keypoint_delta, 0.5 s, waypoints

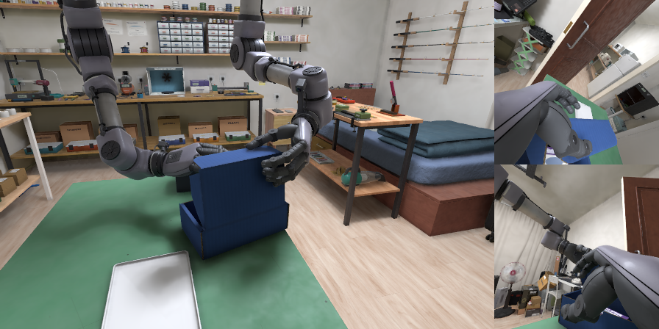R -59 254 623, 86 49 17, 50 -73 -47, 60, tips 15 10 124, 24 85 126, 5 84 125, -14 85 122, -36 84 109. L 27 177 502, -91 26 -31, -37 -26 89, 60, tips 15 -9 124, 24 -84 126, 5 -84 125, -14 -85 121, -36 -84 110. Base. Camera 358, 0 36 93, 100 0 0

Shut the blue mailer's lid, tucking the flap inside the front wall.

R511521504496487536503493516t500499500i500501500m500500500r500500500l500501501 L501500500501502495498499503t497497500i500500500m500501500r500500500l500499500 B500500500
